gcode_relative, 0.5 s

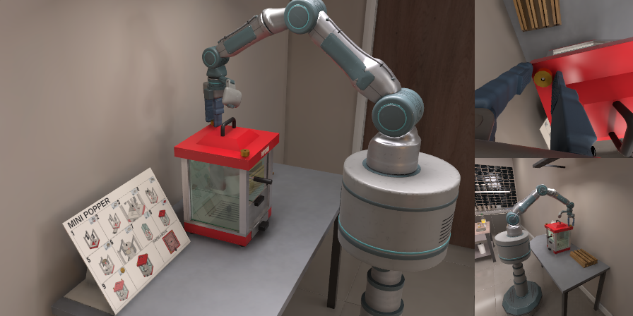R 685 78 362, 0 0 -100, -97 26 0, 38. Base. Camera -487 1380 959, 59 -71 -39, -77 -64 0

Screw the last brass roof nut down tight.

G91 G1 X5.5 Y-10.6 Z0.0 A-0.1 B-0.1 C38.4 S0.0
